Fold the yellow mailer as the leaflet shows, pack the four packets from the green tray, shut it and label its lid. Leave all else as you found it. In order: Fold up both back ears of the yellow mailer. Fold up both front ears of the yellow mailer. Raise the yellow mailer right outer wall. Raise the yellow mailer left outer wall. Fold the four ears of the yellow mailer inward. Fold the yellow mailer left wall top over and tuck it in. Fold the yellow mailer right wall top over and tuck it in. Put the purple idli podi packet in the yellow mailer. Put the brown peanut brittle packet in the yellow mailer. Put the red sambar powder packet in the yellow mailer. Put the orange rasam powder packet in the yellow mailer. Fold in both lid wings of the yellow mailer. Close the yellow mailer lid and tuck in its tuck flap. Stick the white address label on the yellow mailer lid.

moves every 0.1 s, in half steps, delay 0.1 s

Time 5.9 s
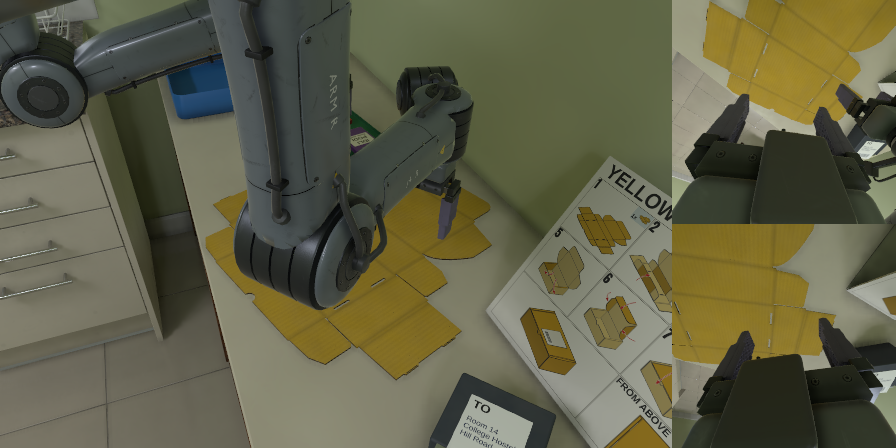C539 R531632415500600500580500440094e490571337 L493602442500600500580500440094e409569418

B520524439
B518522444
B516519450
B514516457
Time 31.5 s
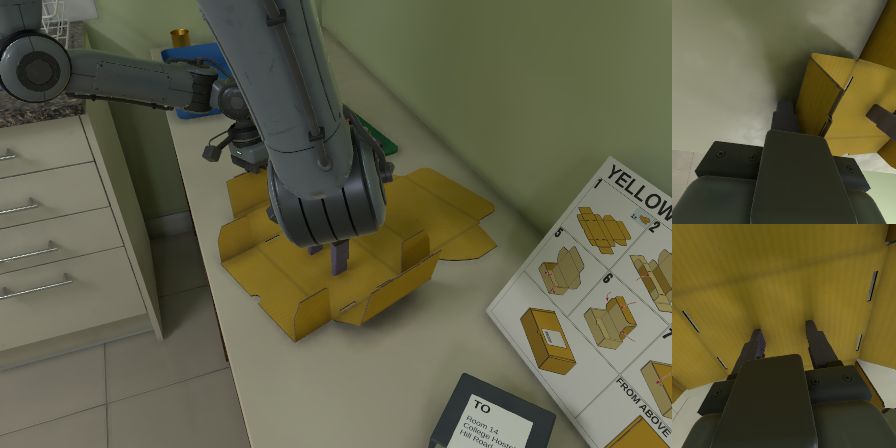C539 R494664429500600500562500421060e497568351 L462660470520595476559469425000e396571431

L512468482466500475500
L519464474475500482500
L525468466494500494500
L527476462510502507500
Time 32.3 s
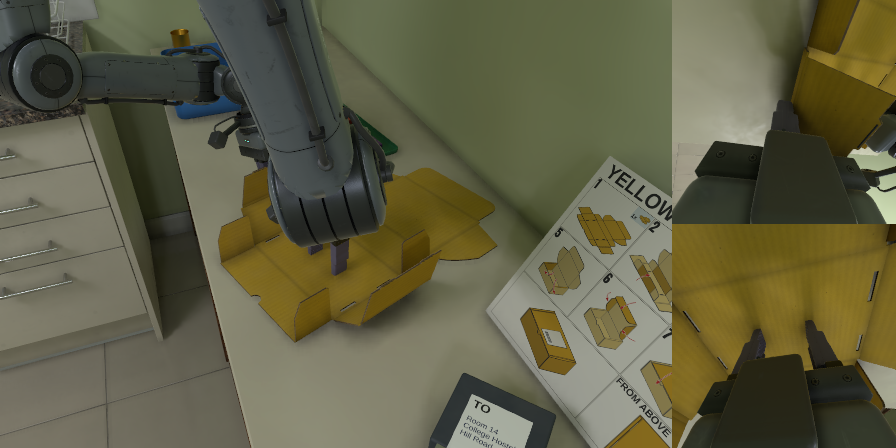C539 R494664429500600500562500421059e497568351 L471649459514597482560477424000e394570424

L516488474533500524500
R499512497 L485490510525500518500
R499508497 L459486544513500509500
R499502497 L449470561504500505500
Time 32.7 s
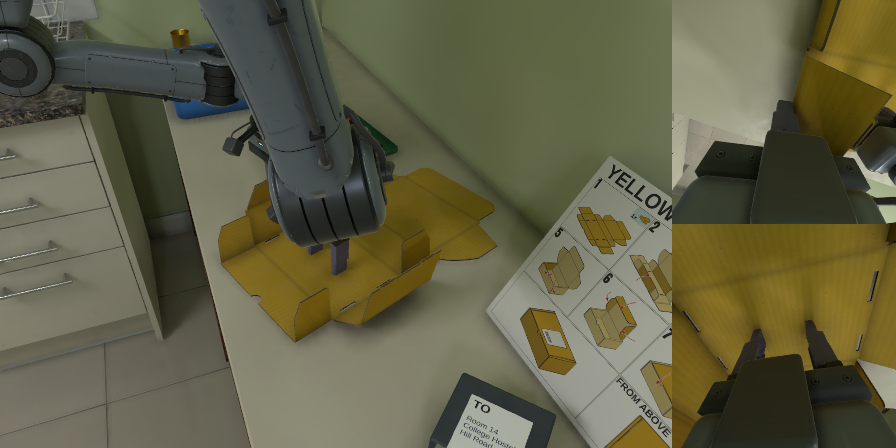C539 R494664429500600500562500421059e497568351 L469647461501600500562499422000e385570438

R503486495499498502475 L440460557503500499500
R511442483494500506500 L422470515509500487500
R526406473491500509500 L407484471518500475500e333434538
R545412474488500510500 L407490448519500472500e329412566
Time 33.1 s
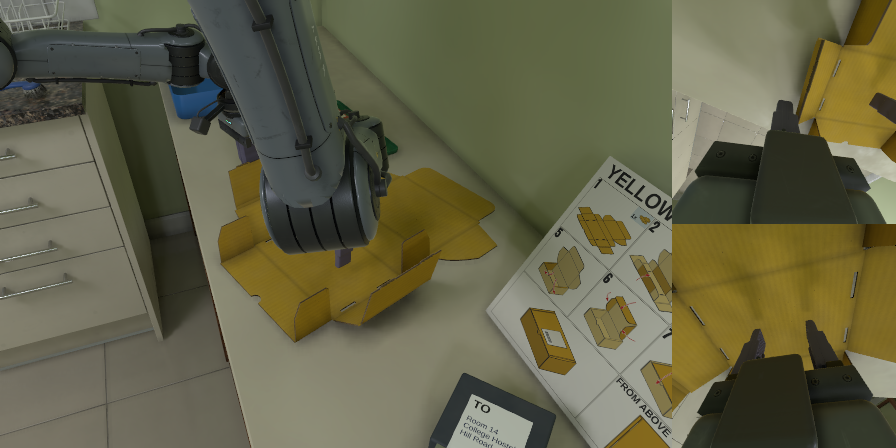C539 R498650425495600496562500422048e492570347 L450640463512599509562499422000e364562437

R568430484486500509500 L419490448519498474534e366408569
R582452494486500509500 L457492441517498473500e426438542
R585474502487500507500 L496498430517500473500e476480481
R587486508489500508500 L522500424518498475500e505508439
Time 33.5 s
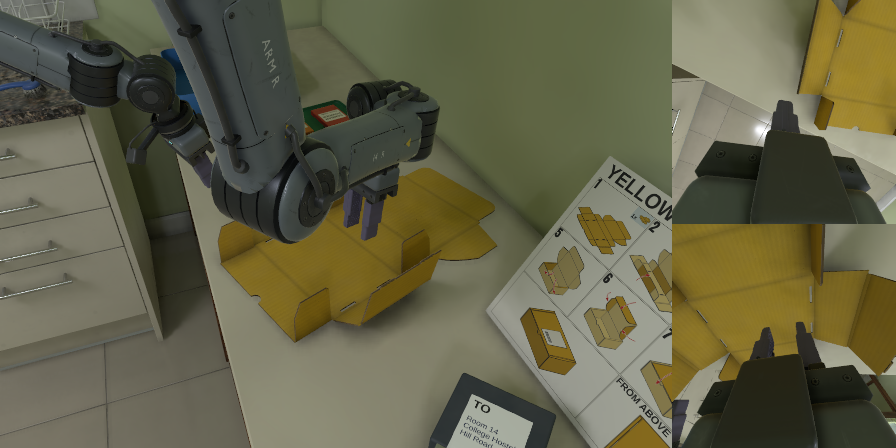C539 R513641424489599488562497422034e486569359 L443638452530593520562497422000e346549443

R601488511489502508500 L541506415520498475500
R606494518488500510500 L551516416522498471500
R579528517488500510500 L544546447522498471500
R544570512488500510500e586450543 L528578485519498472500
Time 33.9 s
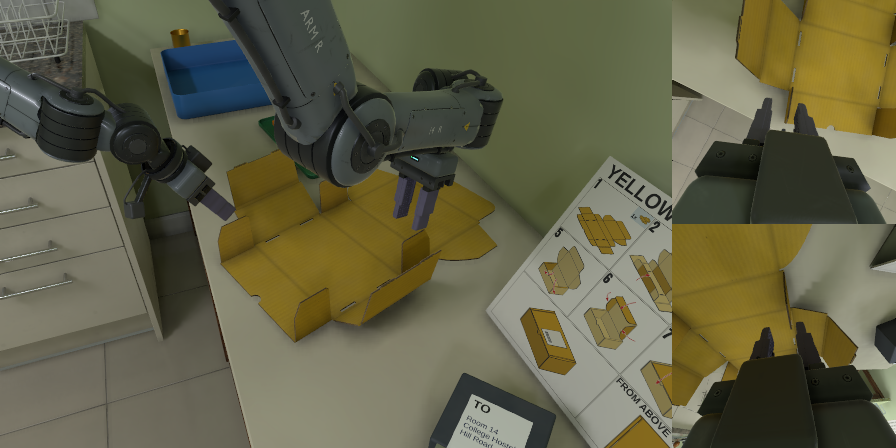C539 R533642427482596480562495422034e505560372 L452643435547581534562496422034e352554428

R517586507489500508500e559450552 L514582508518500475500
R508572506493502505500e537446563 L507566508512500482500
R506548501e518456555 L506544506507500488500
R501524498 L502522505
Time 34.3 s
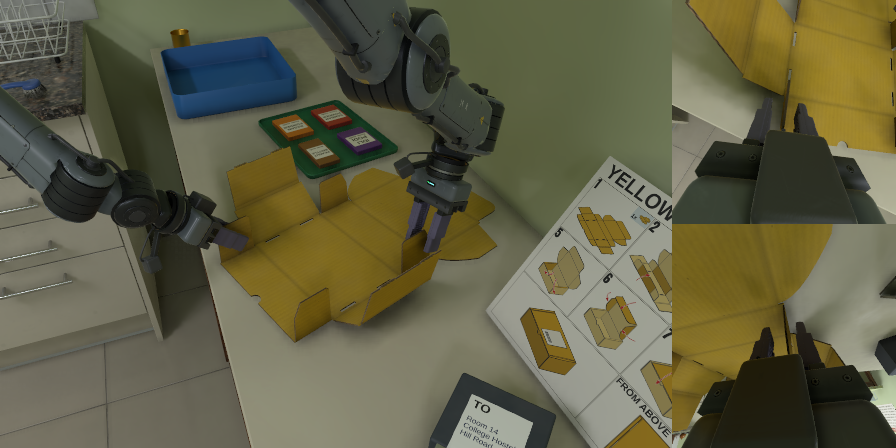C539 R536657429477594474562494422034e514549384 L454657436558570542562495422034e361559426

R499510497 L499508502
R498504499 L500502500500500500500
hold
hold
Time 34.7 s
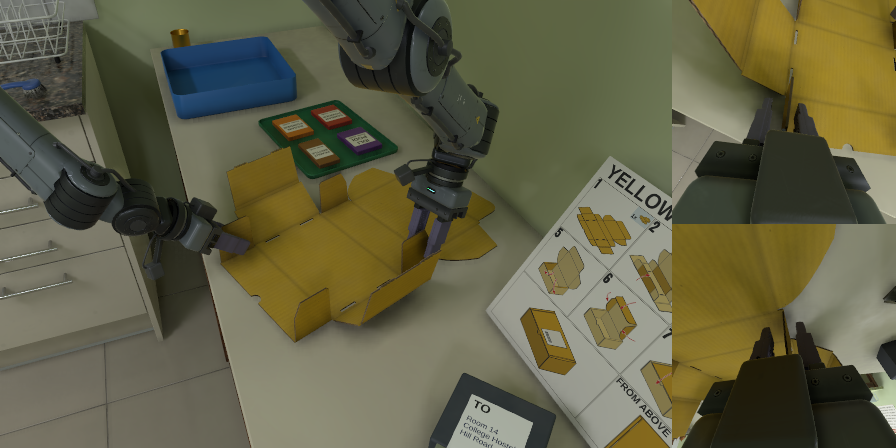C539 R536658428477594474562493422034e514548385 L454658437559569542562495422034e362560426

hold
R497502494500500500466 L506502501500500500466
R495502488 L510502503
R497502489 L508502502
hold
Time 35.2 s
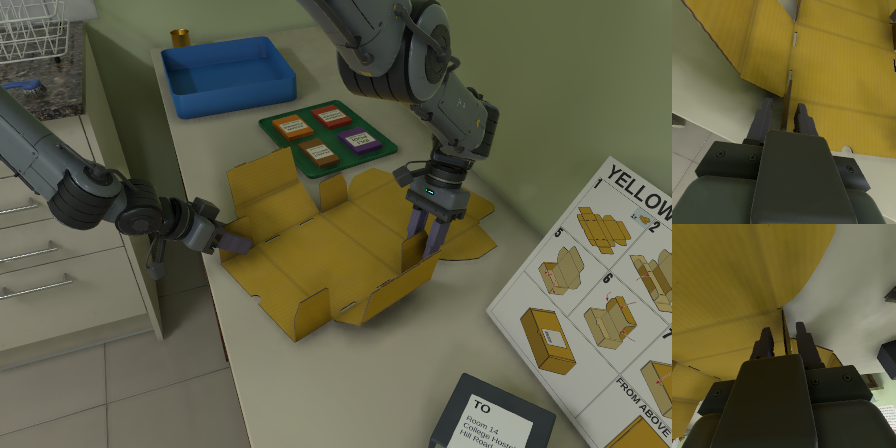C539 R536658427477594474562493422034e514551382 L456659437559569542562495422034e363560426

hold
hold
hold
L500500500498500504500
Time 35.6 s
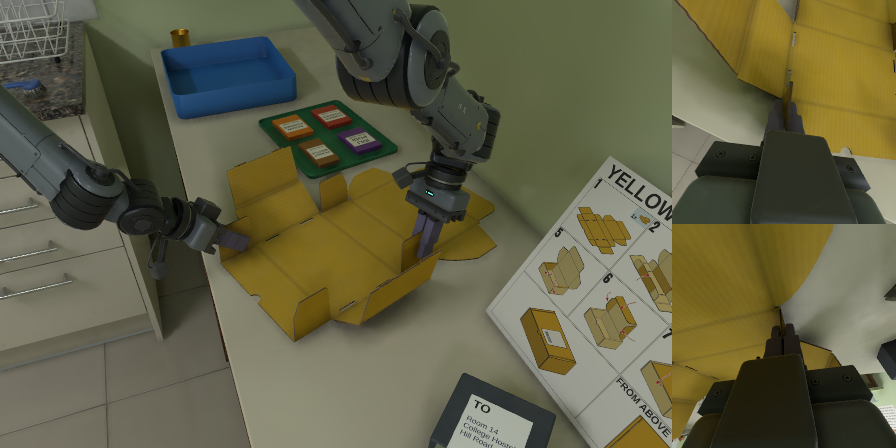C539 R535658427477594474562494422007e514551382 L456659437559569542562495422007e363560426

L505496503487500525500
L512492507473500547500
L517492511463502557500
L518494512458502562500e551526502
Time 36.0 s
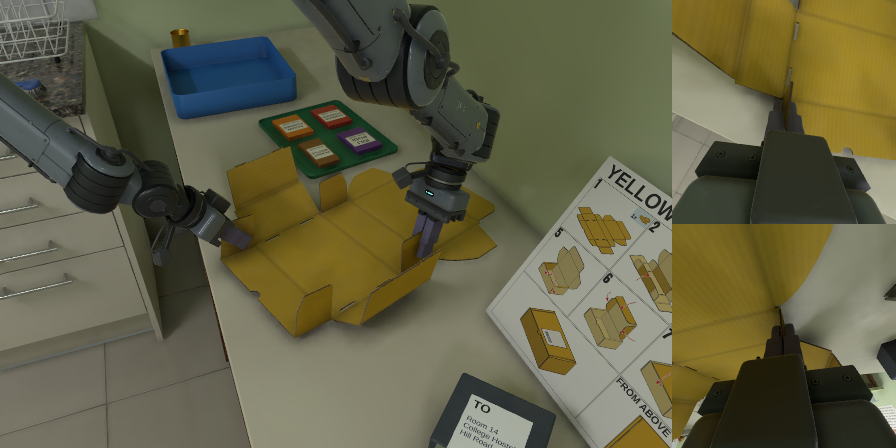C539 R536658427478594474562493422007e514551382 L457658438540586531562499422007e364562428

R500500500502500496500e499508488 L519496515455502567500e586536496
R497496496507500490500e489534453 L524500515451504571500
R496492495515498485500 L525504518450504573500
R491492491518498483500 L522510514453504568500
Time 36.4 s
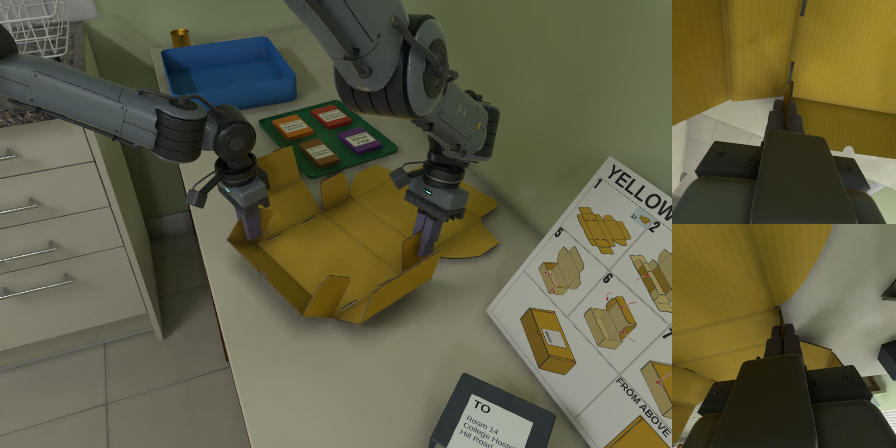C539 R536658427484596478561492421007e511557373 L461656441491600497559503419007e389570429

R489490492518498478500 L518514512455506562500
R490490490521500473500 L512512507465504545500
R485488490526498468500 L506510501479500527515
R484490492520498479500 L501508498491500513500
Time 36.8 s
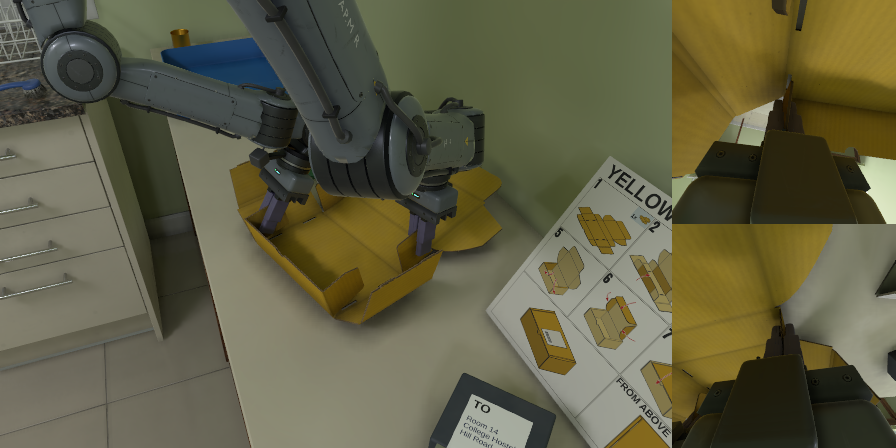C539 R535655425503600492559492420007e506566351 L465657443452582470555501417007e417570434

R488496496
hold
hold
hold
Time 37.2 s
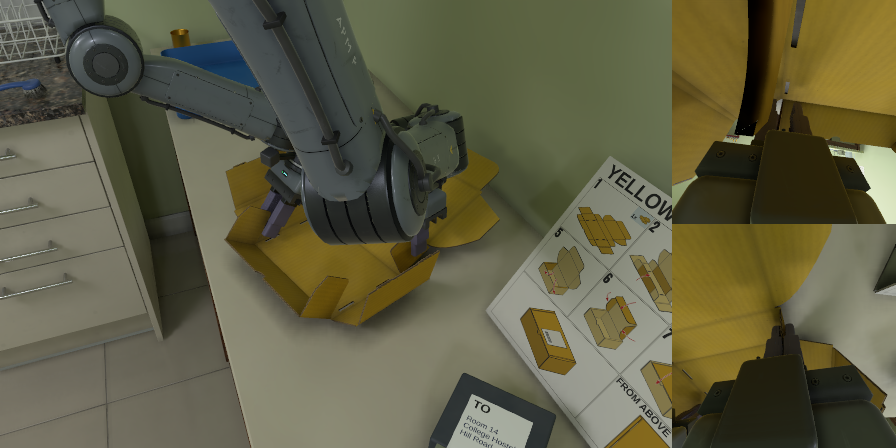C539 R533654425508600499560494420007e505566348 L465658443449580468555502416022e419570435

R501500498502500496500 L501500498501498498500
R497498496511500483500 L506484506510494485500
R491492491524500467500 L510462515522490467500
R482490486533500459500 L510452515527486458478
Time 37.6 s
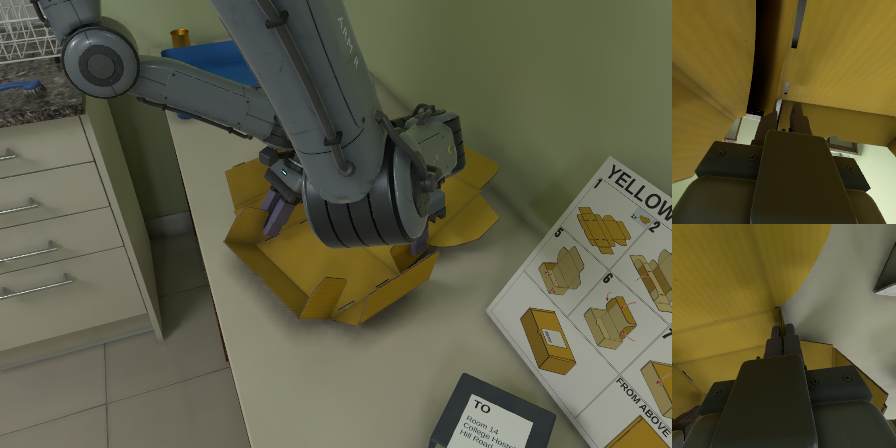C539 R533653425516599504559493419007e508566339 L467655444457586471557501418022e410571432

R478494486533498459500 L521452520528490460500
R480496487532498461500 L534454529528496465500
R484496487531498462500 L539456537527500467500
R484500483529500463500 L548464541529500463500
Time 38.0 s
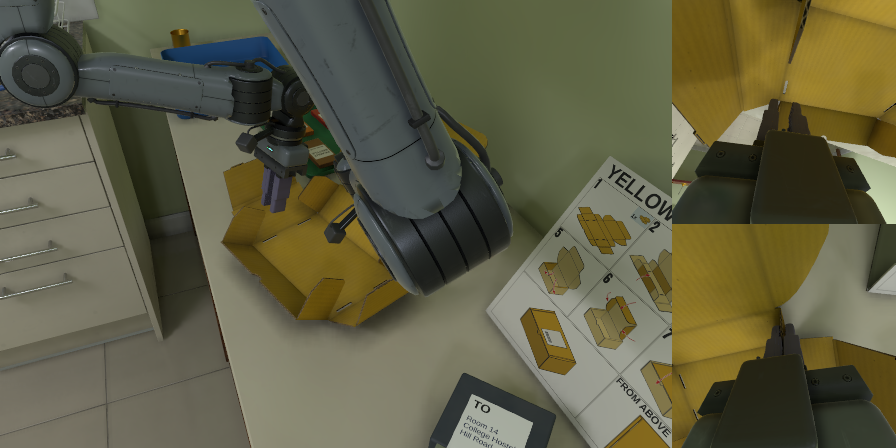C539 R528652422543586526557496418007e520559331 L472645450485598489562501422004e394571432

R484502483529500463500e502502544 L560470550531500460500
R489504487518500475500e492506536 L558488549524500467500
R497504496505500491500 L549512540516500479500
R503504499501500498500 L535522523508500489500
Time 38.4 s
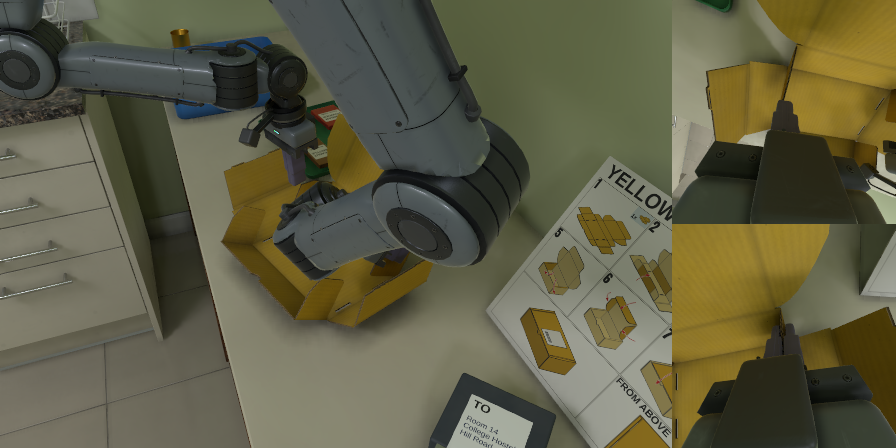C539 R525651419560570539557497418007e520559337 L484640460510599508562500422000e393571436

R503504499501500498519 L515522510
L503514504
hold
hold
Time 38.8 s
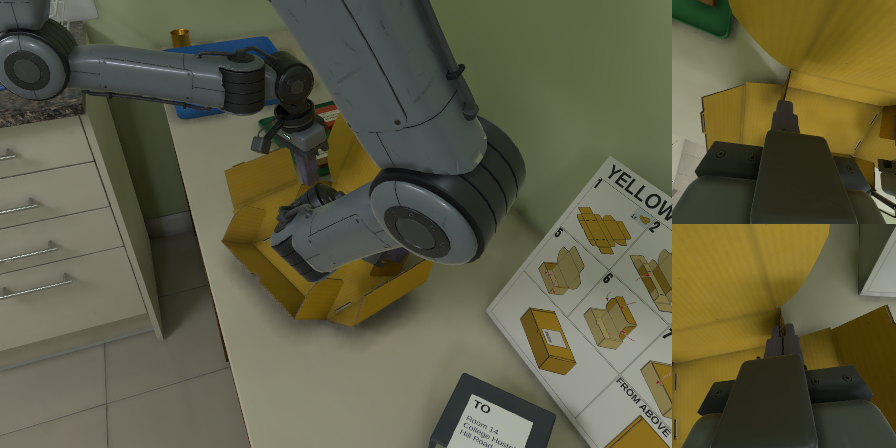C539 R526651419560570539557497418022e520559337 L488642462514598511562500422000e394571436

hold
R498500499 L494516499
hold
R490490493 L486518492
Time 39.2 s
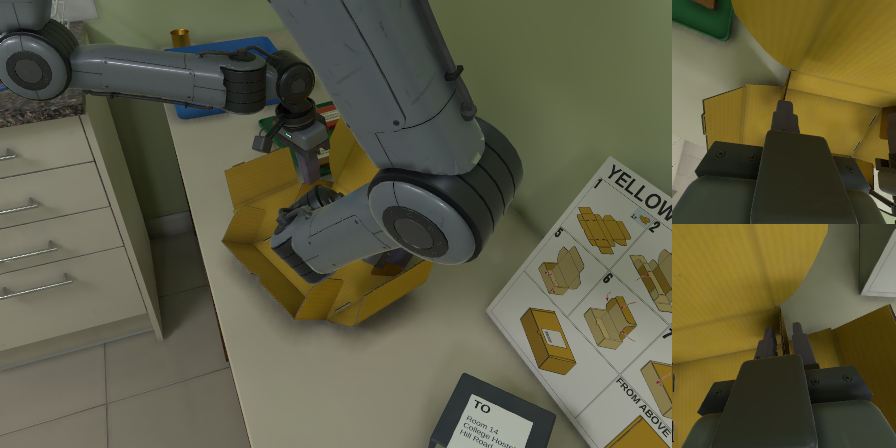C539 R526651419561569539557497418026e520560337 L488642462514598511562500422000e394571436

R479476484499500502500 L476524485
R460464472490498515500 L465532477
R446456465479496532474 L464536474
R453460466477496535500 L475528482
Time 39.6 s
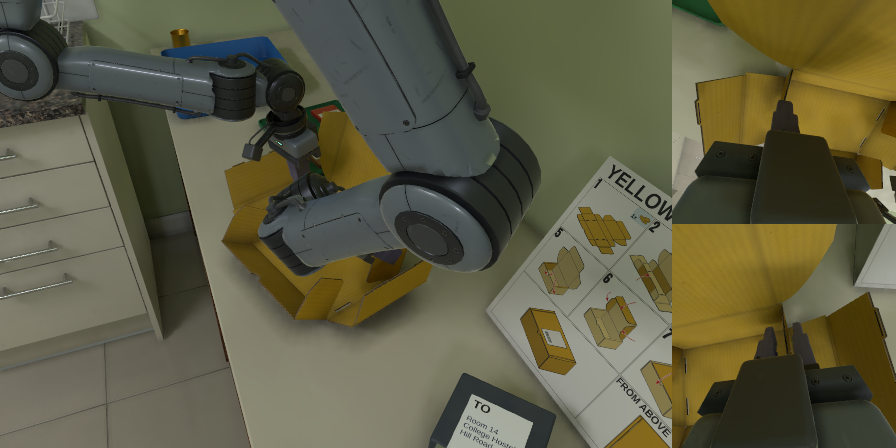C539 R517644414551579534558498419026e523557329 L482645458514598511562500422000e389570434

R461472470480496530500 L487524491
R467480473483496527500
R470482475483496527500e454508437
R469482472483496527500e434518445
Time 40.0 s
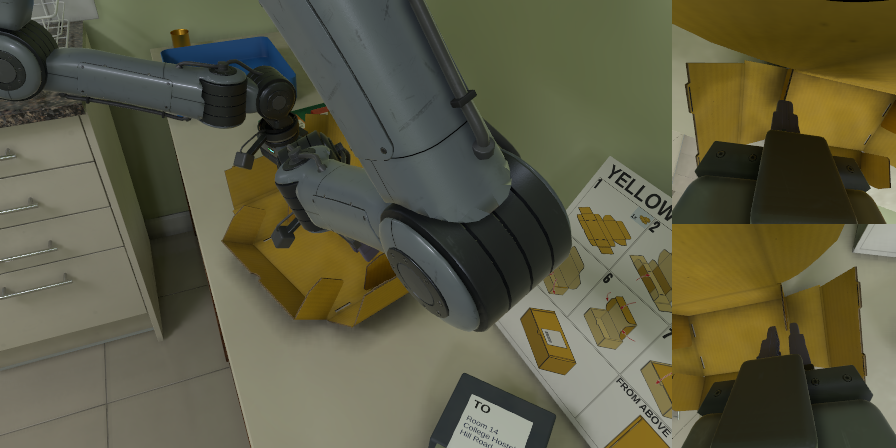C539 R509639408531592523561499421003e518556315 L480646457514598511562500422000e388570434

R468484471481496526500
R461496466479498527500
R454506462478500529500
R461508463480500525500
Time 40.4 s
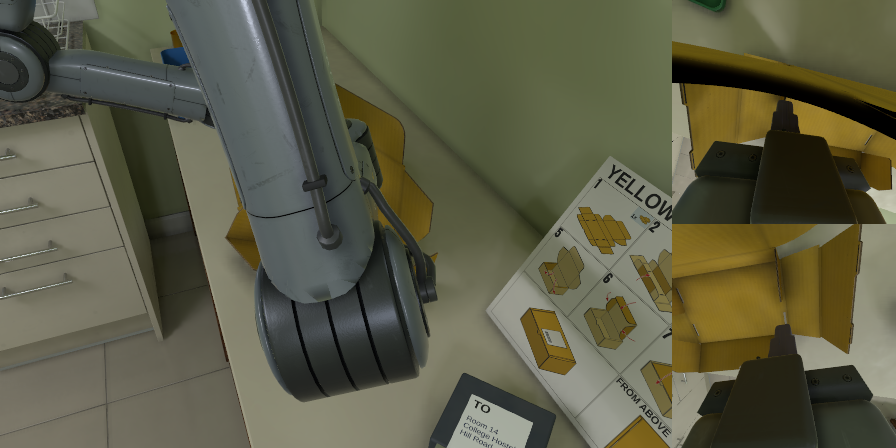C539 R500638401511599509562501422000e490564309 L481647457514598511562500422000e388570434

R469506470482500520500
R483504482489500512500
R493502492494500506500
hold
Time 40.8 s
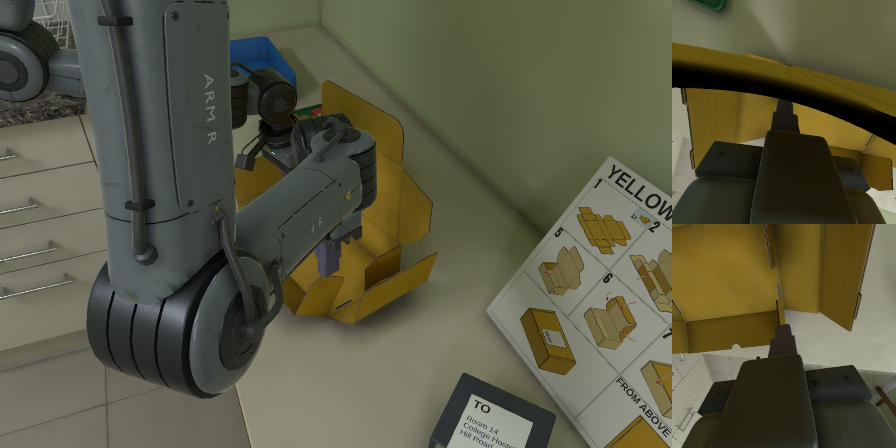C539 R496638396500600501562501422000e471567314 L481647457514598511562500422000e388570434

R500500500
hold
hold
R496506507500504500500
